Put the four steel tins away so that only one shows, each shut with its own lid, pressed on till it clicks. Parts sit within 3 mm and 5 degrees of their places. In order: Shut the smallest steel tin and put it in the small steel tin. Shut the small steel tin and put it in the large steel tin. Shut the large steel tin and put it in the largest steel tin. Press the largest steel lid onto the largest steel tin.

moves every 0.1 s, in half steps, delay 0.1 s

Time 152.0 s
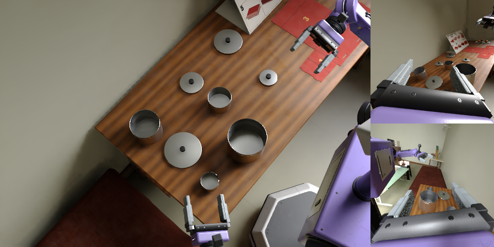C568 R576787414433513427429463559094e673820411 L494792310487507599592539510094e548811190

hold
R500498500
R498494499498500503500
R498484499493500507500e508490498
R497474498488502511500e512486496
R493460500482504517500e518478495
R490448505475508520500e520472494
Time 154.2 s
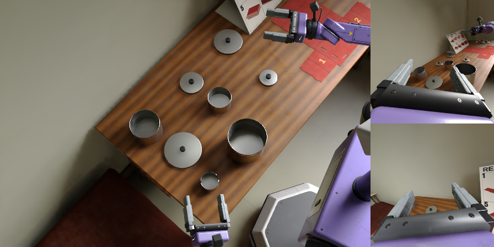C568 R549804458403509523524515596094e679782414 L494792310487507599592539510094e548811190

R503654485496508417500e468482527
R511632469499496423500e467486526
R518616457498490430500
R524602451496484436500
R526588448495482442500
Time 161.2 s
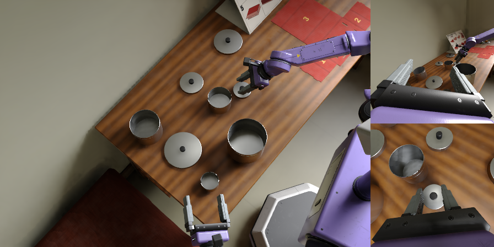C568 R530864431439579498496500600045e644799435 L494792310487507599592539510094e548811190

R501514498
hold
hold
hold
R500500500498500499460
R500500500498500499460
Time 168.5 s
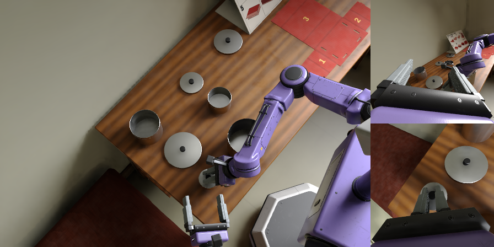C568 R494852341439579501502500600019e574811411 L494792310487507599592539510094e548811190

R479448617500516500500e541478550
R486456629500516500500
R500464633500516500500
R513468635500516500500
R526472633500516500500
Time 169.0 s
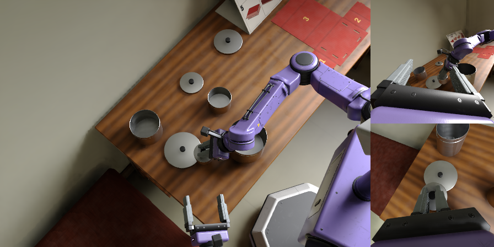C568 R492842365440579507512500599019e584807422 L494792310487507599592539510094e548811190

R537474631500516500500
R549478624500516500500
R555480614500516500500e591488544
R554484594500514500500e581492533
R547488571501512498500e568496524
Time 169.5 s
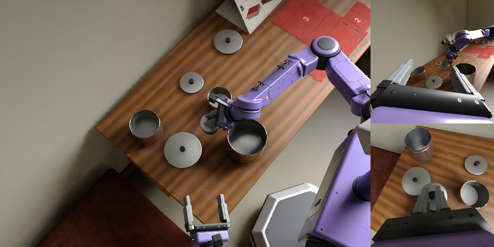C568 R500837391441579513523501597019e602804432 L494792310487507599592539510094e548811190

R531492544e541492514
R516498522e523498508
Re509498504
hold
R502500501
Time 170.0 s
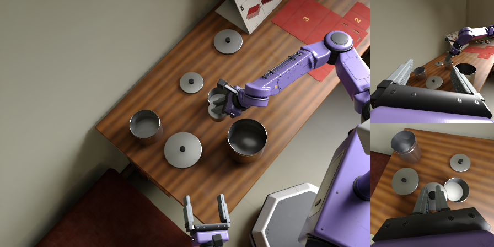C568 R505836398442580516527500596019e607803434 L494792310487507599592539510094e548811190

hold
hold
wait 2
R503498525
R505500555
R510502585
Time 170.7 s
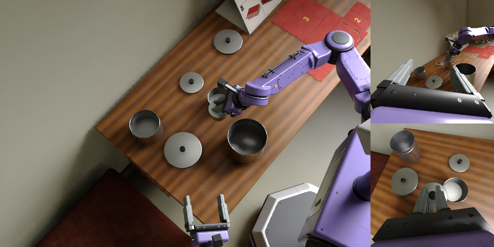C568 R506836401442580516527500596019e609802435 L494792310487507599592539510094e548811190

R511506597
R510516587
R506526568
R505548541
R501566520502500501500
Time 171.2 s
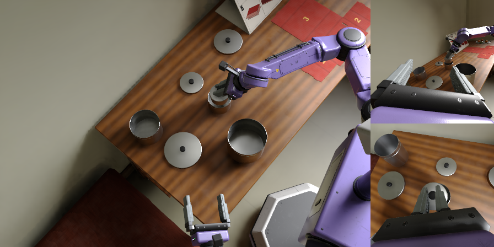C568 R507840417442580516527500596019e618802436 L494792310487507599592539510094e548811190

R501578506e510534495
R502580501
R501568498
R501552498
R501532498
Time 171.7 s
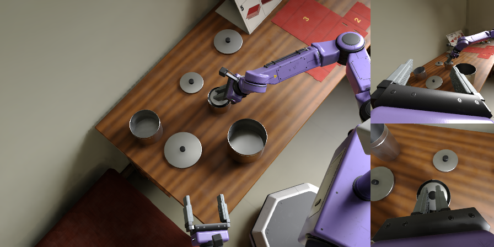C568 R507855418441579517527500596019e619808435 L494792310487507599592539510094e548811190

R500518500
hold
R500504500
hold
hold
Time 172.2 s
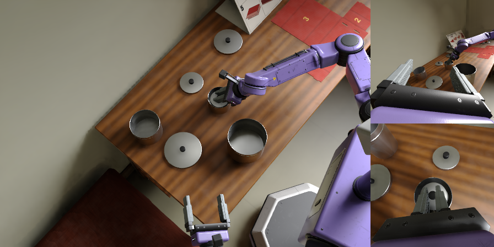C568 R507857418441579517527500596019e619809435 L494792310487507599592539510094e548811190

hold
R500500500500500500523
hold
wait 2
R500496500
R500474500
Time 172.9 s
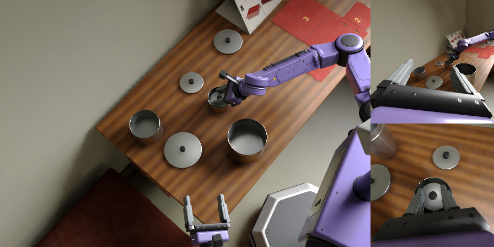C568 R507857418441579517527500596042e619809435 L494792310487507599592539510094e548811190

R500450500499498502500
R494434506498492503500
R485434512500486504500
R466450528499476509500
R448468545500468512500
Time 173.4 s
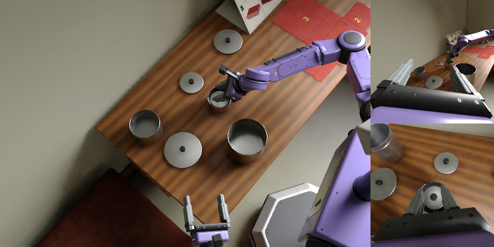C568 R506847419439578513522501598042e620805436 L494792310487507599592539510094e548811190

R433488557500462514500
R427500562499460516500e469518492
R423508565500458519500
R422516566500458519500
R426524564500460519500
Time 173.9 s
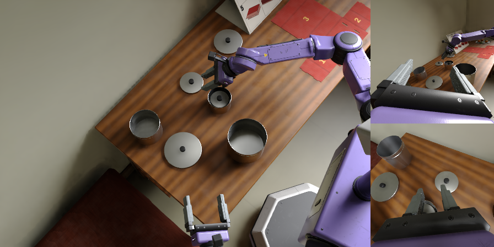C568 R492846430431572495495502600042e613808434 L494792310486507599592539510094e548811190

R433532557501462517500
R451538542500468514500
R469540526500474512500
R484530514500484507500
R494518506
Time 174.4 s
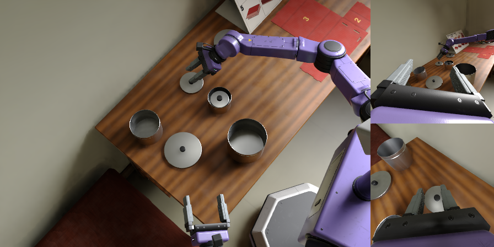C568 R481852440427565478471501596042e602812430 L494792310487507599592539510094e548811190

hold
hold
hold
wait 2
R497526501
R497552501
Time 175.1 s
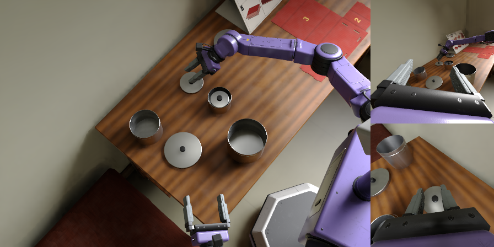C568 R481854440427564477469500595042e601813429 L494792310487507599592539510094e548811190

R497566501
R500560500
R500542500
R500526500
hold
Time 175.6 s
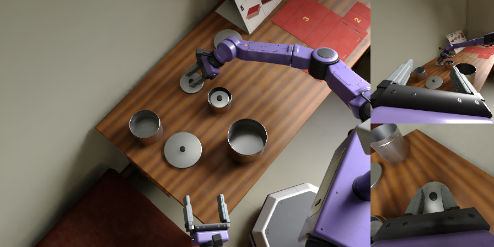C568 R480865440427564476469500595042e599817427 L494792310487507599592539510094e548811190

hold
R500502500
hold
hold
R502500501500500500460
R502500501500500500460
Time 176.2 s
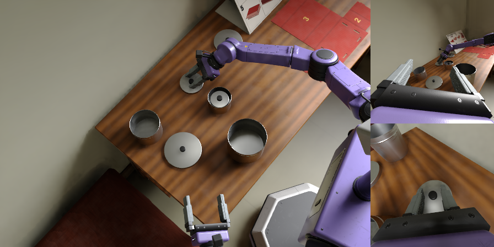C568 R480866440427564477469500595042e599818427 L494792310487507599592539510094e548811190

R502500501500500500469
R500500500
R500486500500502500500
R500462500500506500500
R508430498500512500500
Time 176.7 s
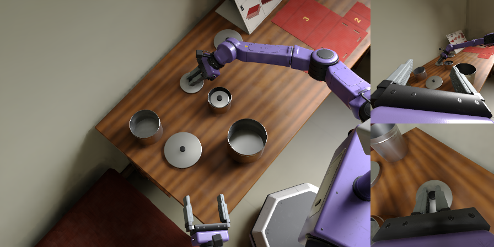C568 R480864440427564477471500596019e600817427 L494792310487507599592539510094e548811190

R520406494500522500500e553464532
R544398488500528500500e576462537
R566402478499534502500
R589420472499534502500
R606442468499536502500
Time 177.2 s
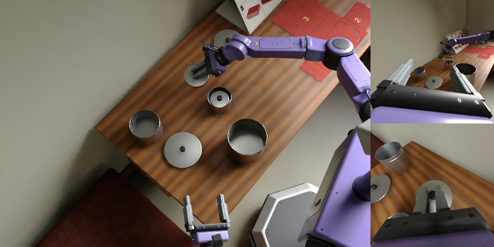C568 R490845438424564492490500599019e615809434 L494792310487507599592539510094e548811190

R616466467498534499500
R619488470498534499500
R609502478498530499500
R589514488498526499500
R562516497500518500500
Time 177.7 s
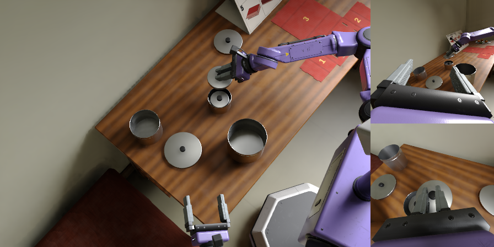C568 R512842433424564510513500599019e637801436 L494792310487507599592539510094e548811190

R535514501
hold
hold
hold
hold
hold
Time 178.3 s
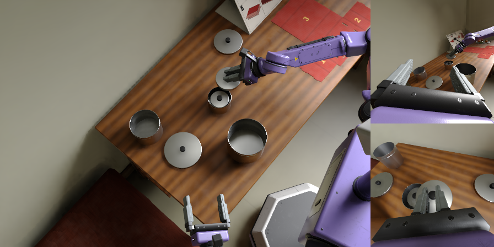C568 R516843433424564513517500599019e641800435 L494792310487507599592539510094e548811190

hold
R486500474
R470502447
R457506423e447540502
R453512418
R464522434
R477530459
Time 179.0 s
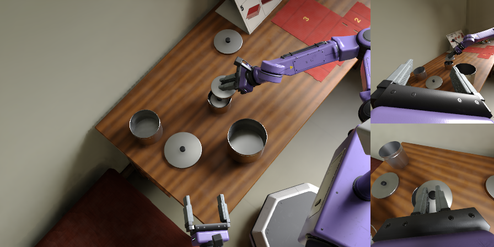C568 R510845421424564513517500599019e631806436 L494792310487507599592539510094e548811190

R489534481
R497532493
R499528497
R501524498
R501518498
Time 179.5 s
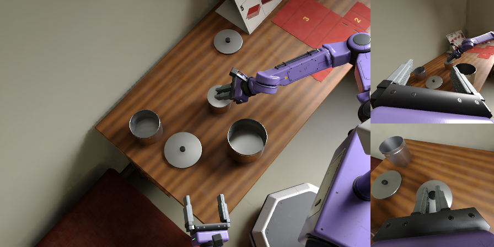C568 R508851418424564513517500599019e629809435 L494792310487507599592539510094e548811190

hold
hold
hold
R500514500
R500520500
R500524500
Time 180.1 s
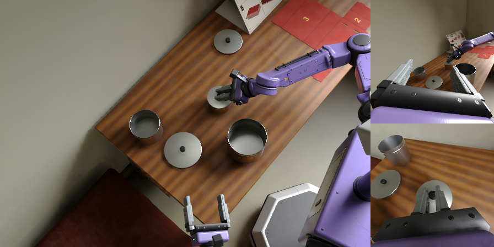C568 R507852418423563513517500599019e629810435 L494792310487507599592539510094e548811190

R500528500
R500528500
hold
hold
R500504500
R497478501
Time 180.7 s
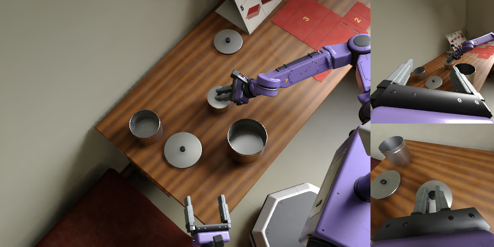C568 R508852418422562514517499599019e630810435 L495792310487507599592539510094e548811190

R482454498
R464430493499498497500
R436422485500496500500e435500498
R411424479
R393430474499496502500
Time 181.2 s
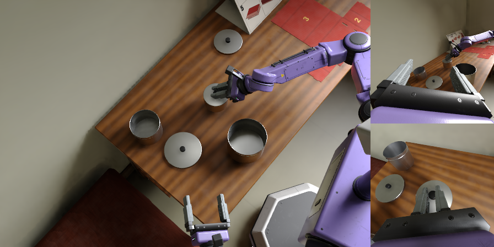C568 R501842416424564512516500599019e620809435 L494792310487507599592539510094e548811190

R385434472499496502500
R386436467500494500500
R386436463502494501500
R387434458502494501500
R392436454
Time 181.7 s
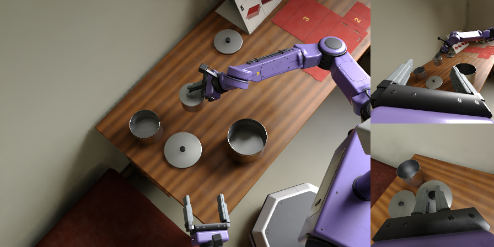C568 R478830410424565509512500599019e596806429 L494792310487507599592539510094e548811190

R402444453501496503500
R416460453e415482448
R438486463499496502500e440498457
R460508474
R480516487
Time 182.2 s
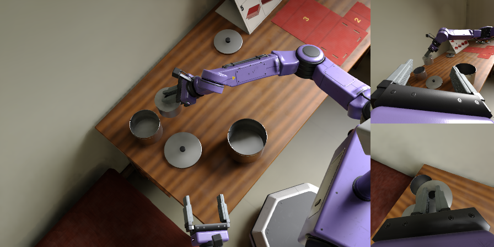C568 R459822402424564507509500600019e580803420 L494792310487507599592539510094e548811190

R492512495
R498504499502500501500
hold
hold
R500500500500500500500
